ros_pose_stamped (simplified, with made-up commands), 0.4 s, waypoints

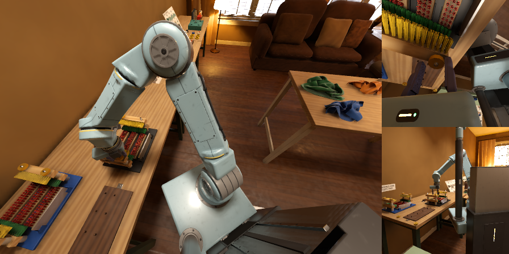R 346 303 941, 0 0 -100, -7 -100 0, 41. Camera 4 150 1464, 52 -28 -81, -47 -88 0
pose: {position: {x: 0.3463, y: 0.3031, z: 0.9413}, orientation: {x: -0.999, y: 0.034, z: 0.000, w: 0.001}}
gripper: {position: 0.0409}

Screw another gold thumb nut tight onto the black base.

pose: {position: {x: 0.3463, y: 0.3076, z: 0.9415}, orientation: {x: -1.000, y: 0.029, z: 0.000, w: 0.001}}
gripper: {position: 0.0021}
